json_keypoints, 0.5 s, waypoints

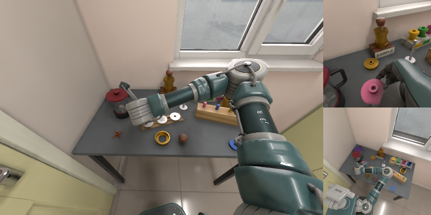R 547 -15 132, 52 36 -78, 57 -82 0, 36, tips 16 10 125, 15 79 126, 6 43 71, -10 41 63, -21 40 57. Base. Head -13 44. Camera 134 -21 518, 70 -16 -70, -22 -97 0
{"arm": {"points": [484.9, -58.7, 224.9, 530.8, 7.5, 131.7, 562.8, -38.1, 131.6], "thumb": [15.5, 10.4, 124.6], "index": [15.4, 78.9, 125.8], "middle": [6.4, 43.5, 71.1], "ring": [-9.8, 40.6, 63.2], "little": [-21.4, 39.8, 57.0]}, "base": [0.0, 0.0, 0.000], "head": [-0.226, 0.769]}

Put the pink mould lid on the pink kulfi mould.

{"arm": {"points": [510.0, -180.4, 244.2, 562.5, -122.2, 151.1, 584.8, -156.3, 151.2], "thumb": [15.6, 14.5, 124.6], "index": [15.4, 75.0, 124.8], "middle": [6.4, 43.5, 70.2], "ring": [-9.7, 40.6, 62.3], "little": [-21.1, 39.3, 56.4]}, "base": [0.1, -0.1, 0.000]}
